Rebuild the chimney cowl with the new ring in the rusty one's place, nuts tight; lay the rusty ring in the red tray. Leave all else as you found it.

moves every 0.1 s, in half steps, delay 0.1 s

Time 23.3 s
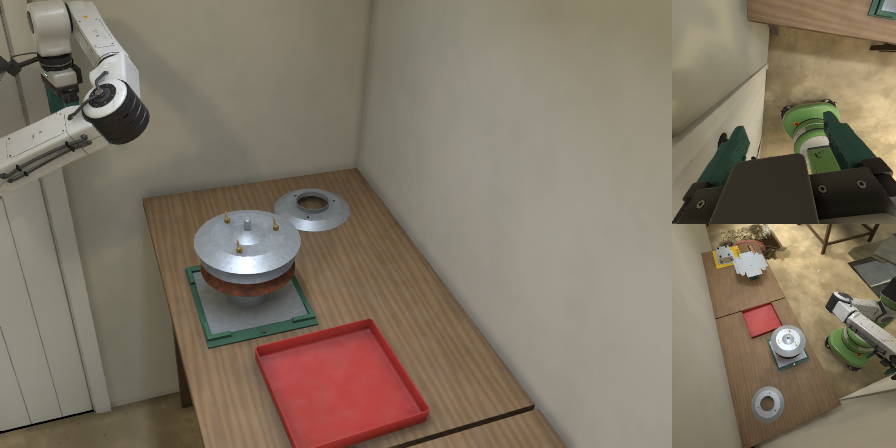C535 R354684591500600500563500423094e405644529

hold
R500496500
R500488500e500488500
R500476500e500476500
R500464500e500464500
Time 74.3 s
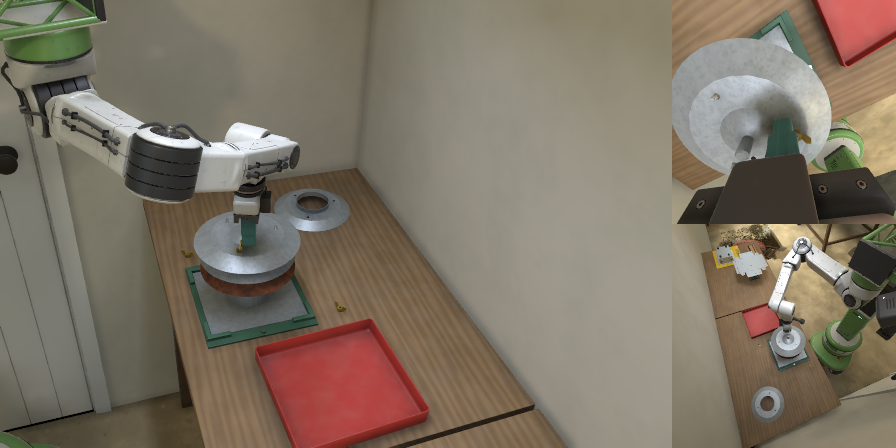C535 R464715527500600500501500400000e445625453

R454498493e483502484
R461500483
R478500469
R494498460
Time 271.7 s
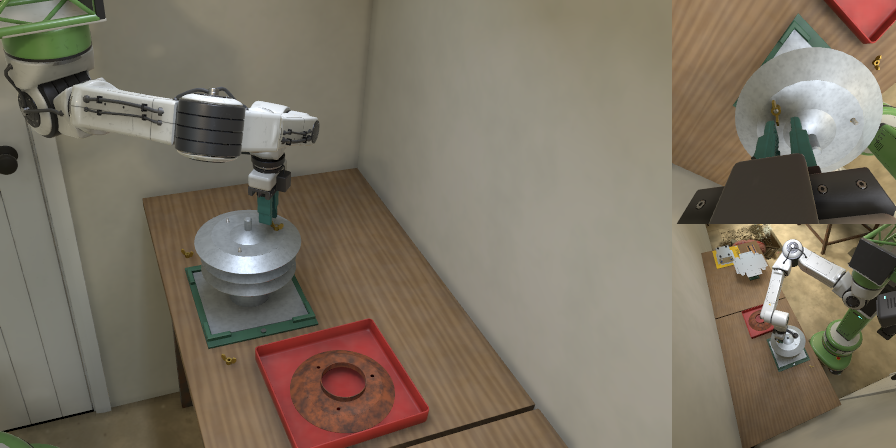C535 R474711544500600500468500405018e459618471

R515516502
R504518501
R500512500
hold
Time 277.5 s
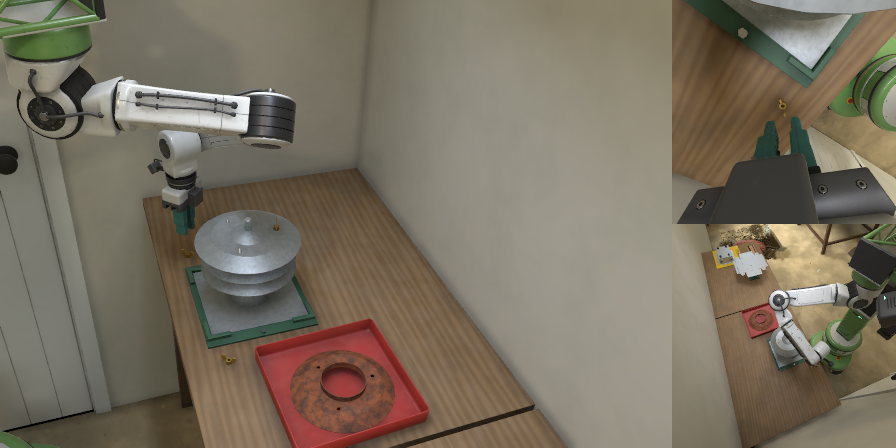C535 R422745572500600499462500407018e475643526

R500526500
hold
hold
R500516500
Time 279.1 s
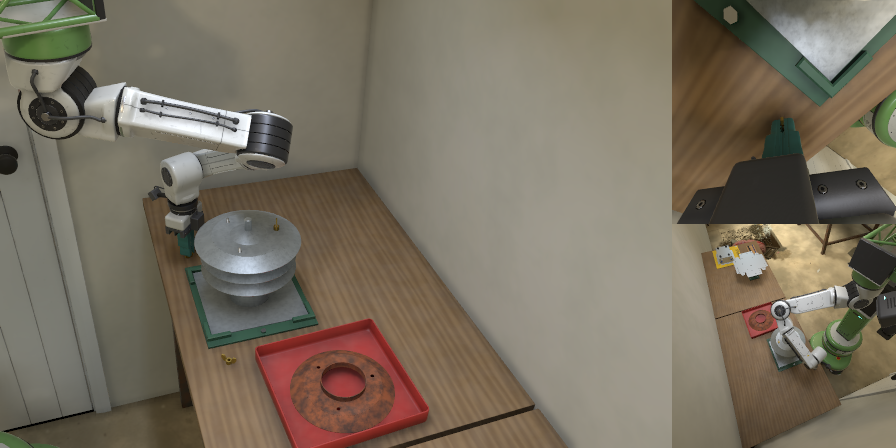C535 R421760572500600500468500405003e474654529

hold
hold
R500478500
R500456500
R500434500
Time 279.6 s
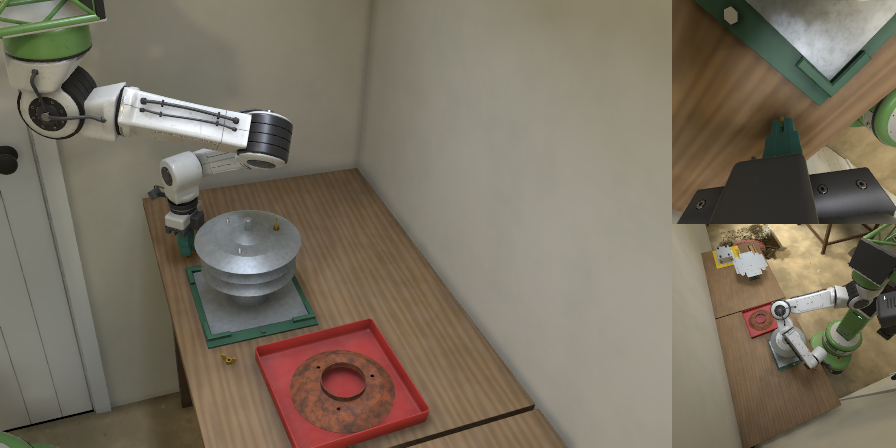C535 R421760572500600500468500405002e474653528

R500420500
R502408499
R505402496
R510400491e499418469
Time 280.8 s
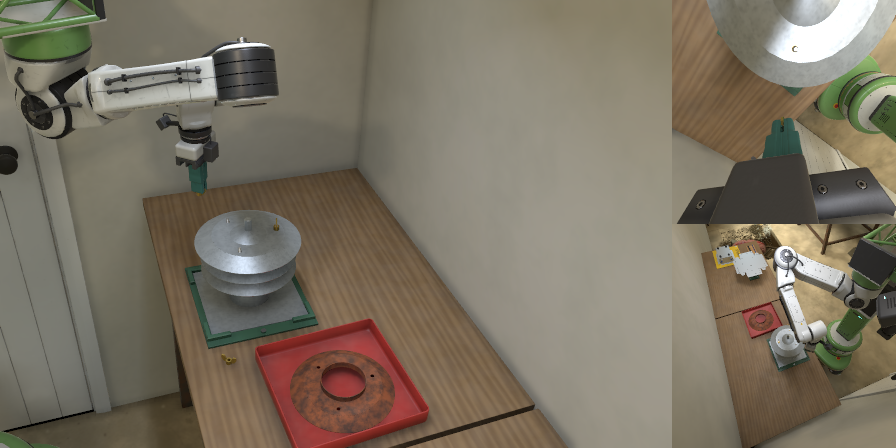C535 R434707562500600500468500405002e468609495

R570510443
R550524460
R527530479
R510520491
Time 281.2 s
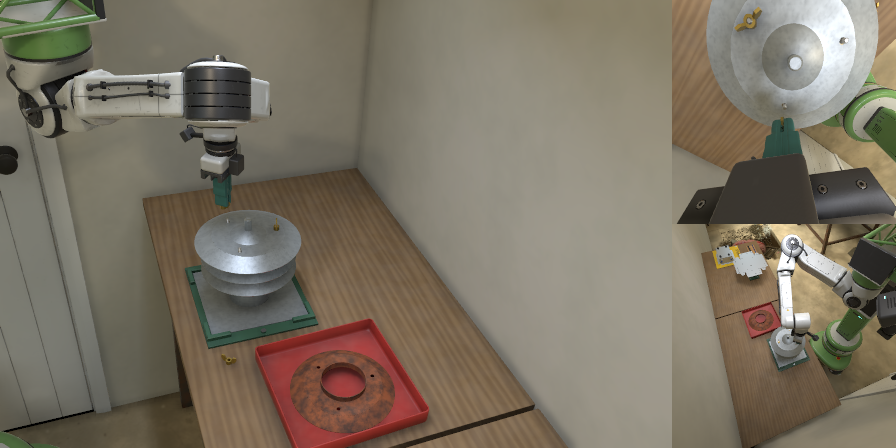C535 R449707550500600500468500405002e461609478

hold
hold
hold
R500500500
R500504500
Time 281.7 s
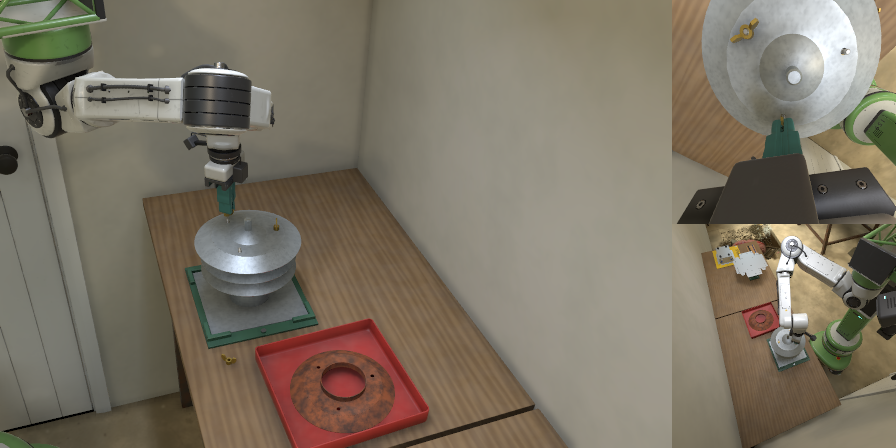C535 R451710548500600500468500405002e461611477

R501508502
R501508502
R500508500
R500508500
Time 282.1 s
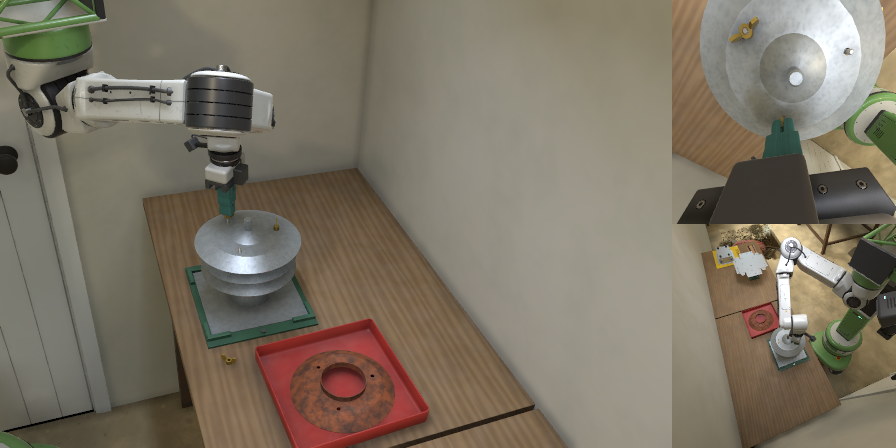C535 R451711549500600500468500405002e461612478

R500508500
R500508500
R500506500
R500504500
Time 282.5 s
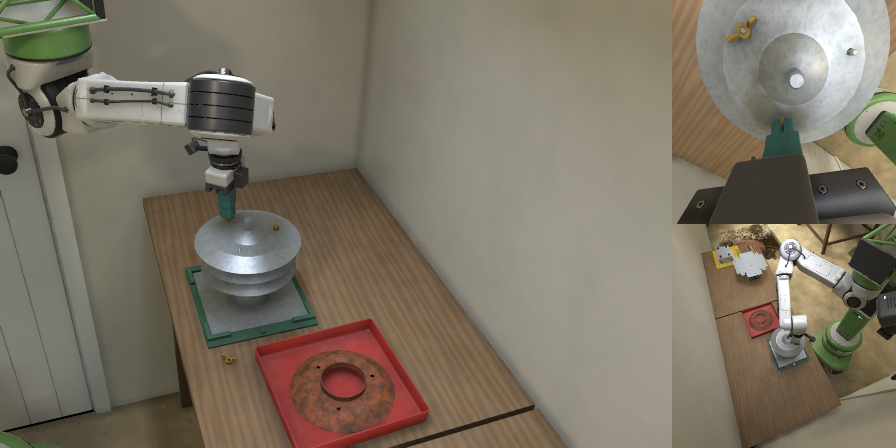C535 R451713549500600500468500405002e462613478

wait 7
R500498500500500500510
R500498500500500500507
hold
hold
hold
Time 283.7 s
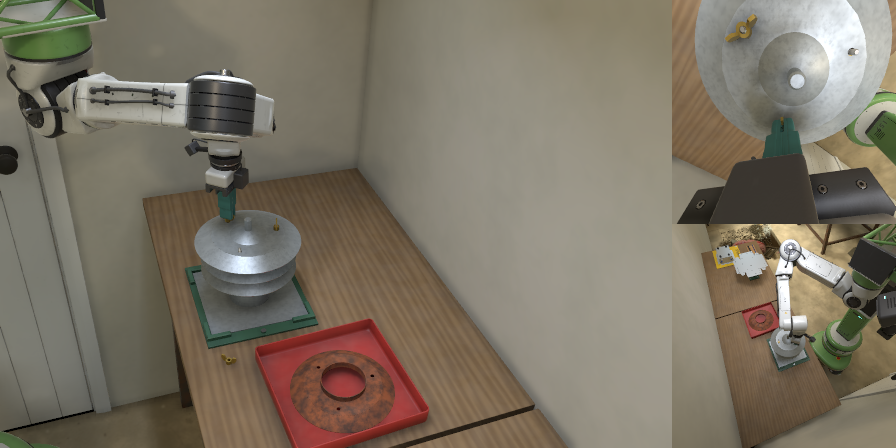C535 R451714549500600500468500405002e462614478

hold
hold
hold
R498488501
R497478497
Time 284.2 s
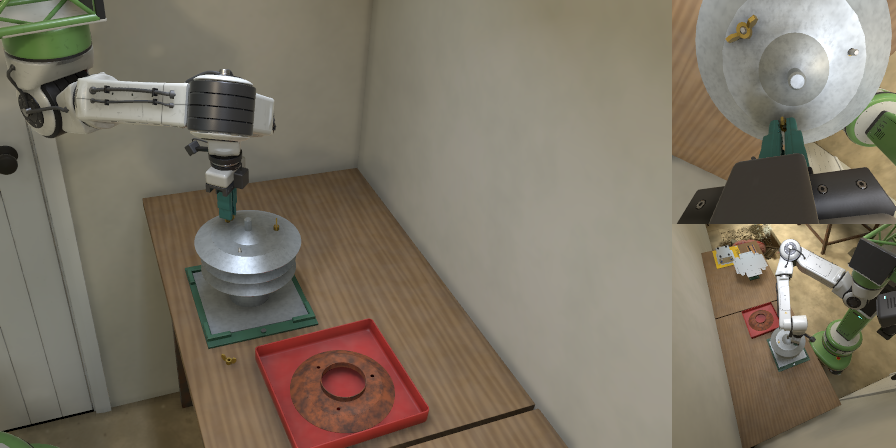C535 R451713549500600500468500405008e462614478

R495482485
R492494475500500500492
R491510478
R490520488
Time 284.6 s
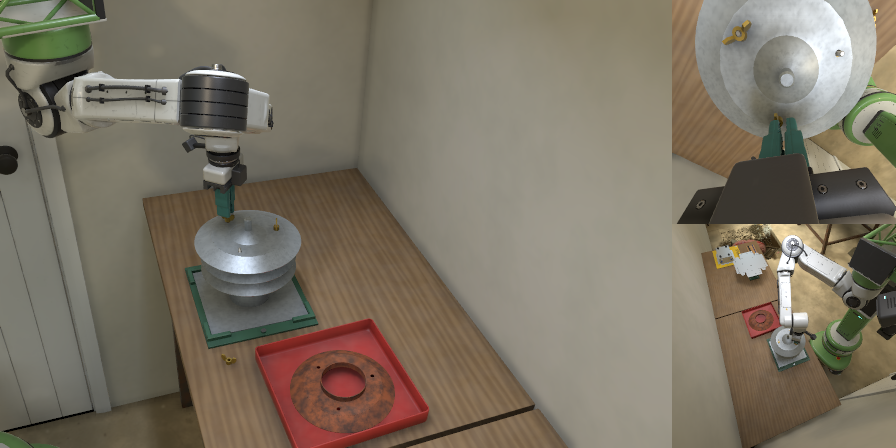C535 R450710546500600500468500405008e459611475

R480518508
R468508526
R480502537
R502500539
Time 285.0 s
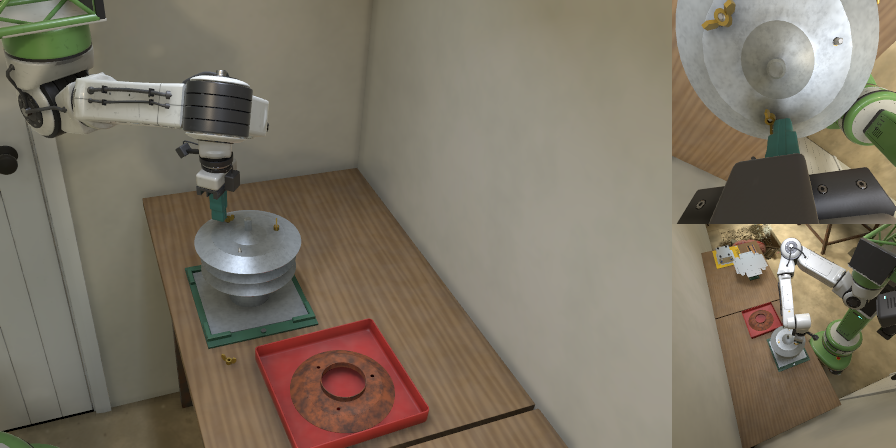C535 R446714547500600500468500405000e462614477

R521500535
R532500524
R539500505
R543500491
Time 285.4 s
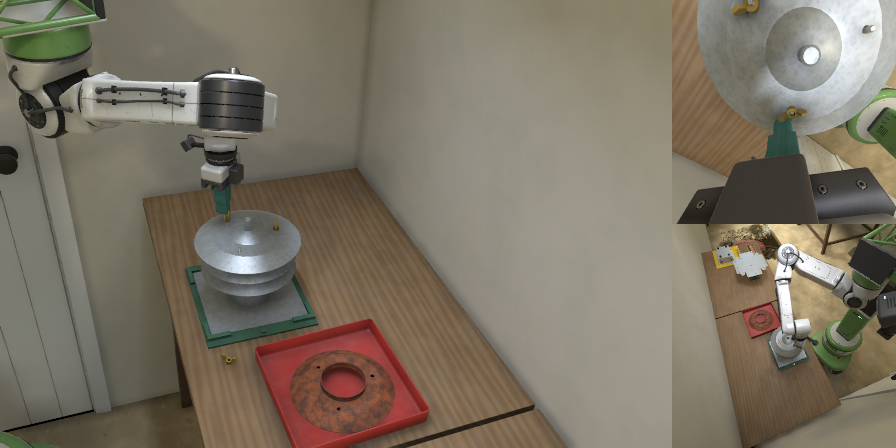C535 R449714554500600500468500405000e465615483

R542500479
R530498470
R510498464
R492500461
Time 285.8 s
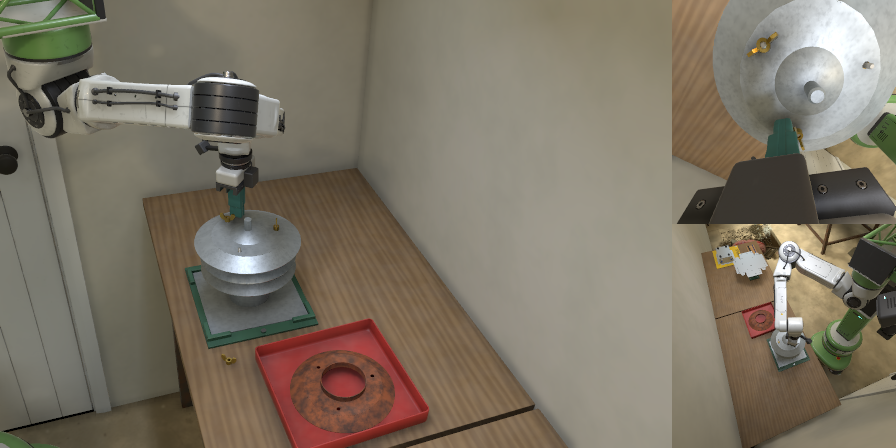C535 R457714550500600500468500405000e463615478

R479500465
R468500476
R461500495
R457500509
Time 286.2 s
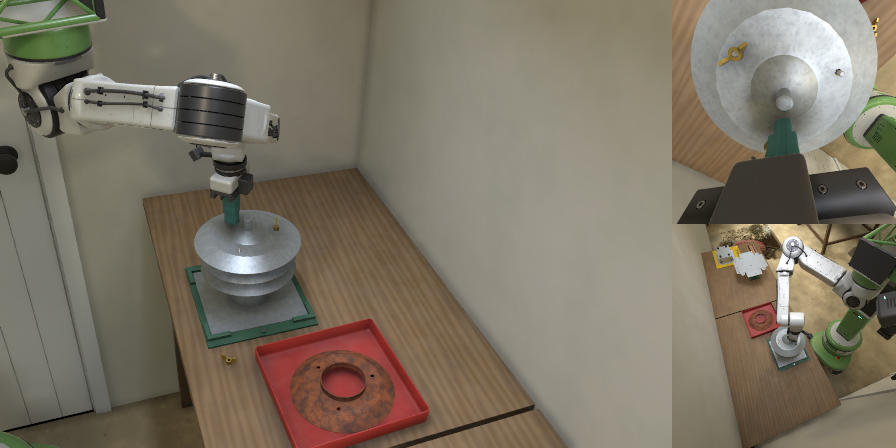C535 R453714544500600500468500405000e459613473

R458500521
R470500530
R488500537
R506498540
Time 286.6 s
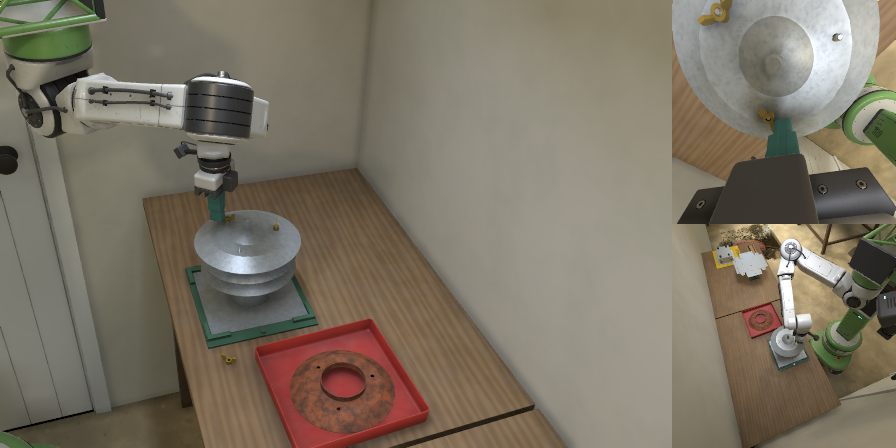C535 R445714547500600500468500405000e462614478

R521498535
R534500523
R539500505
R543500491
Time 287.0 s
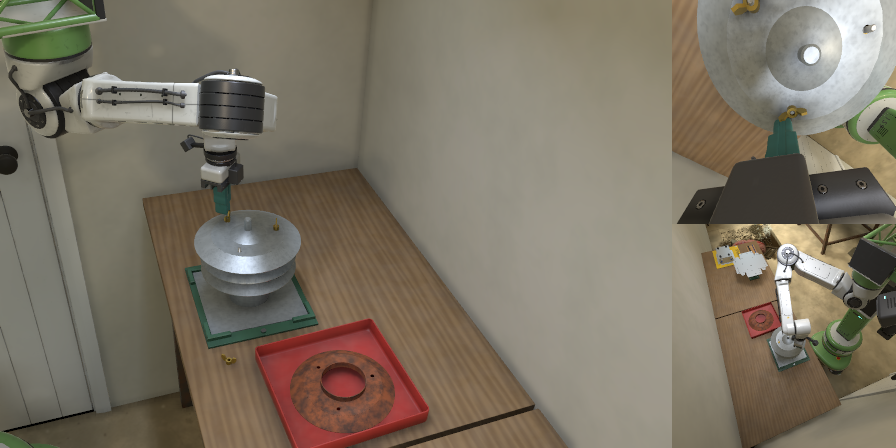C535 R449714554500600500468500405000e465616483

R541500477
R530500470
R510500464
R492500461
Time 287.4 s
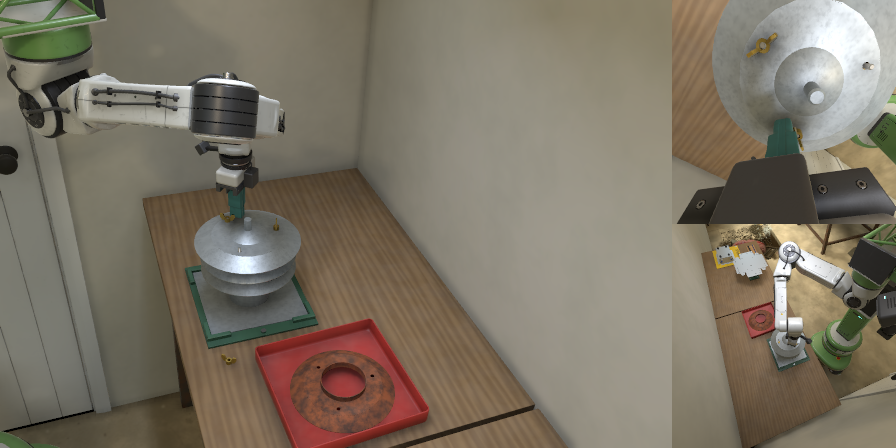C535 R457714550500600500468500405000e463615478

R479500465
R468498476
R459498496
R457500509
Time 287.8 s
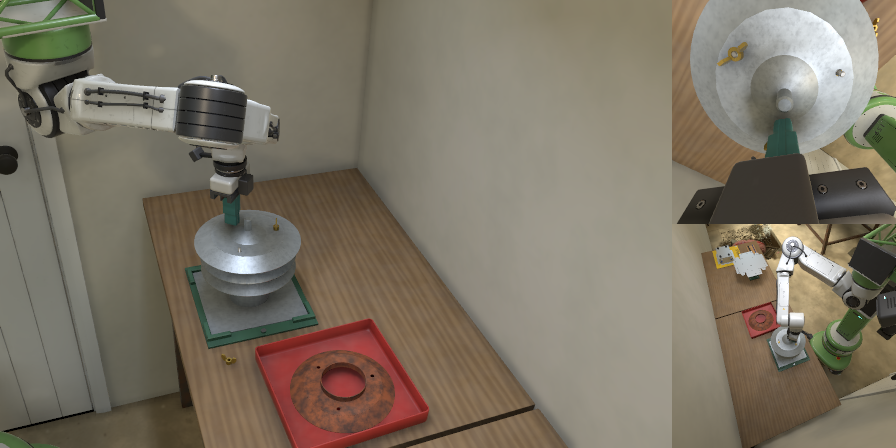C535 R454714544500600500468500405000e459614473

R460500521
R469500528
R488500537
R506500540
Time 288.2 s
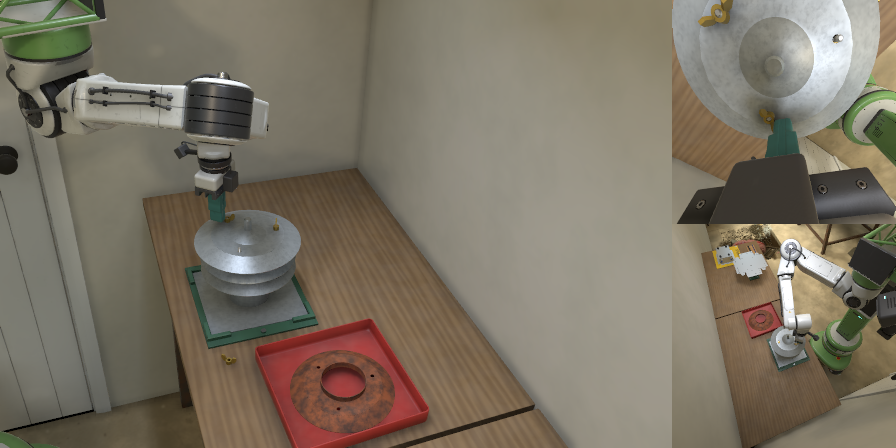C535 R445714547500600500468500405000e462615477

R521500535
R532500522
R539498505
R543498491
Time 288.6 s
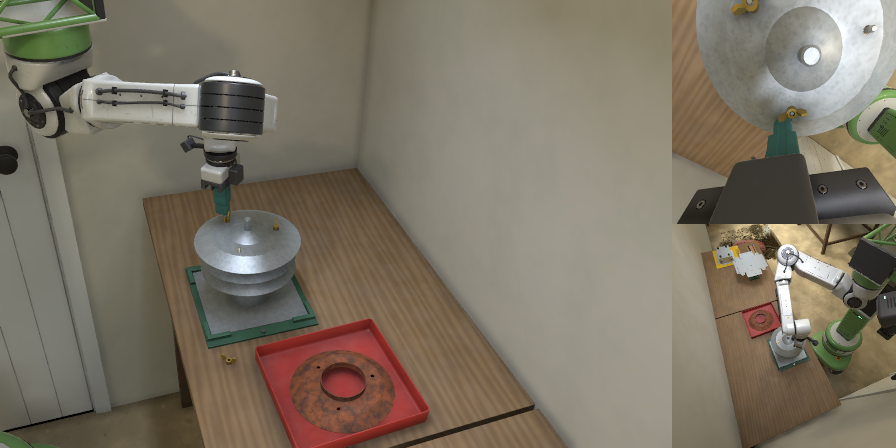C535 R449714554500600500468500405000e465616483

R542500479
R530500470
R512500463
R492500461
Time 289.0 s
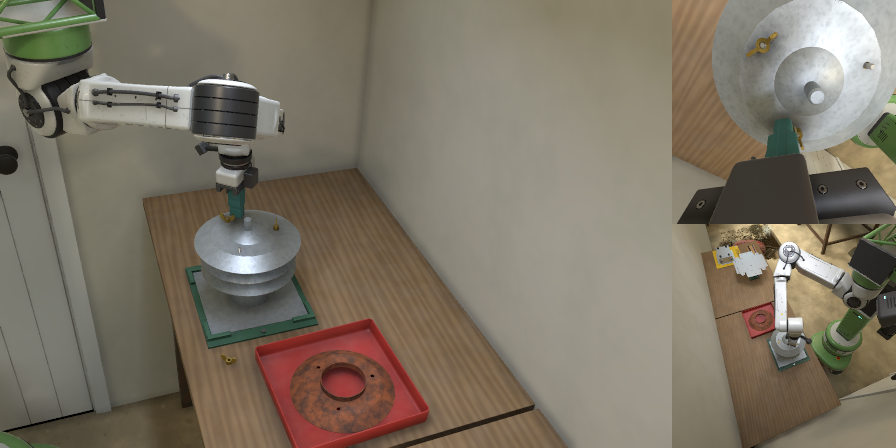C535 R456714551500600500468500405000e463616478

R477500465
R468500476
R461500495
R457498509
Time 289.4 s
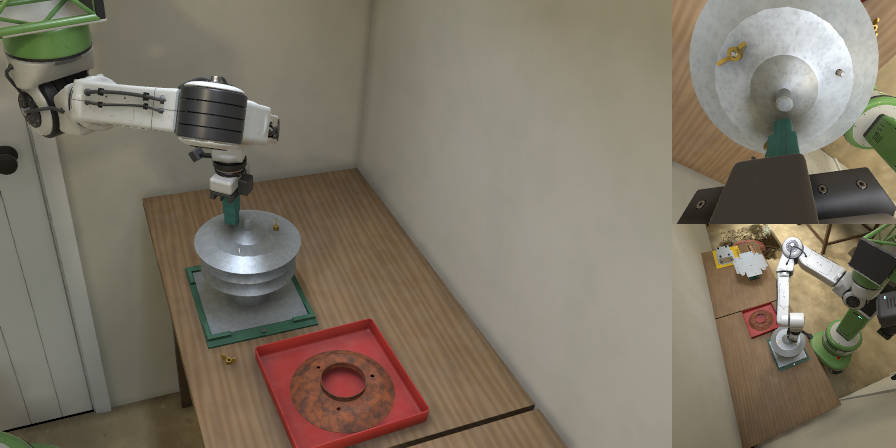C535 R453714544500600500468500405000e459614472

R458498521
R469500528
R488500537
R506500540
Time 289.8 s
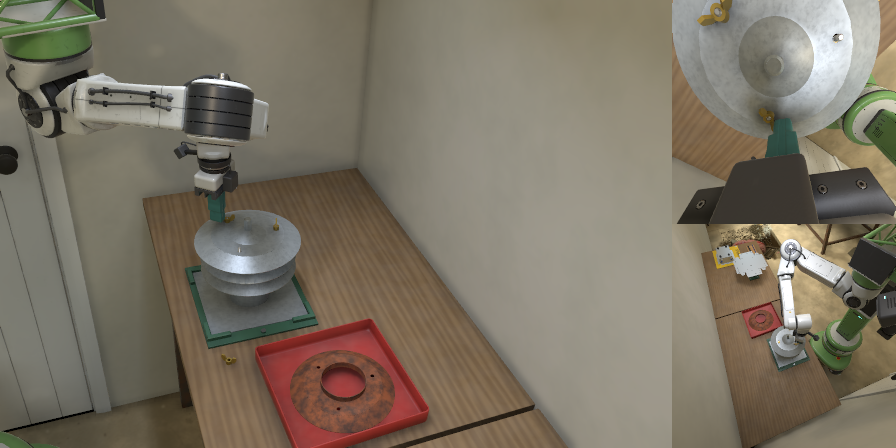C535 R446714546500600500468500405000e462615477

R521500535
R534500523
R539500505
R543500491
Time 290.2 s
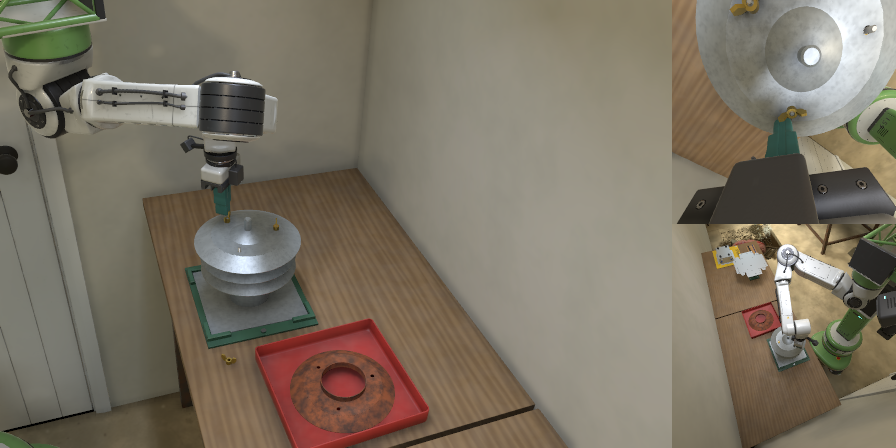C535 R449715554500600500468500405000e465616483

R542500479
R529498470
R510498464
R492500461
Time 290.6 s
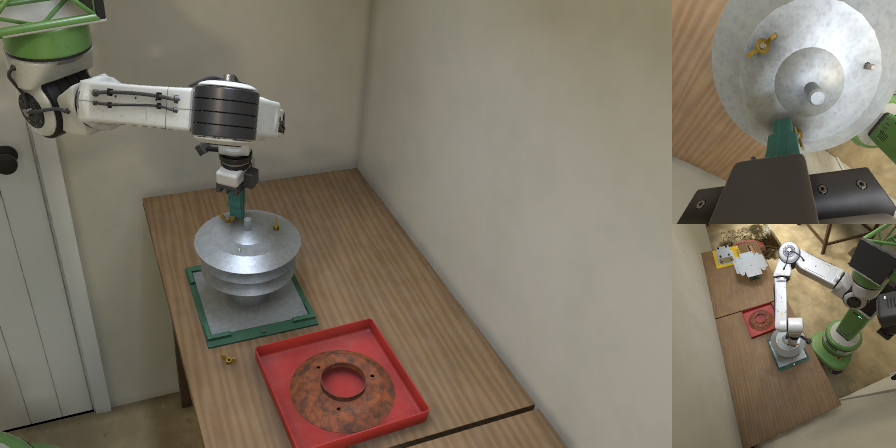C535 R457715550500600500468500405000e463616478

R477500465
R468500476
R461500495
R457500509
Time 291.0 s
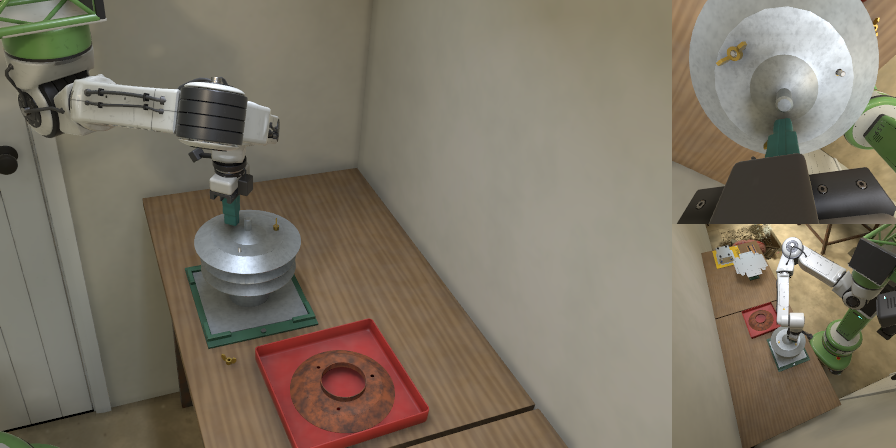C535 R454715544500600500468500405000e459614472

R458500521
R468500526
R483498520
hold
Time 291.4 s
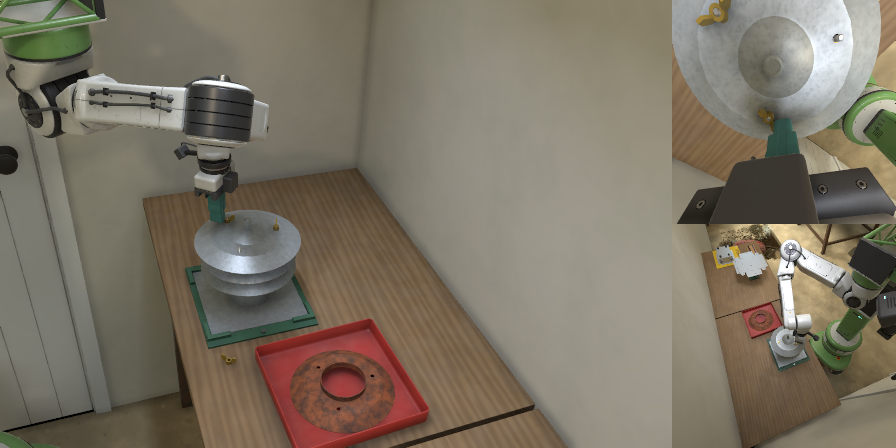C535 R445715547500600500468500405000e462615477

hold
hold
R501488502500500500514
R503476503500500500518
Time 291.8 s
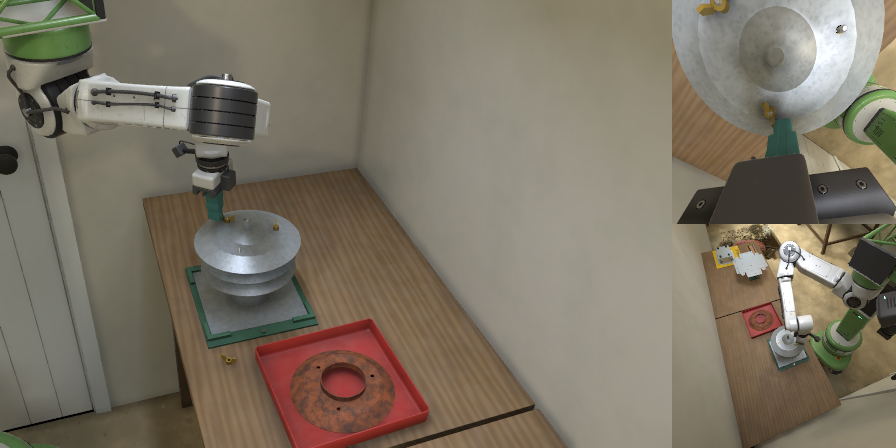C535 R444714547500600500468500405000e463615478

R516478504
R528490504
R530502503
R524510503
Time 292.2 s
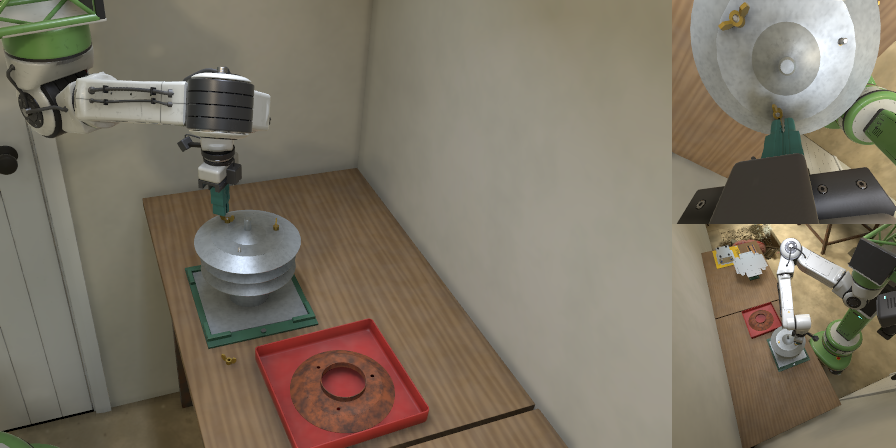C535 R448711548500600500468500405004e462613478

R513516500
R504518501
R500512500
hold
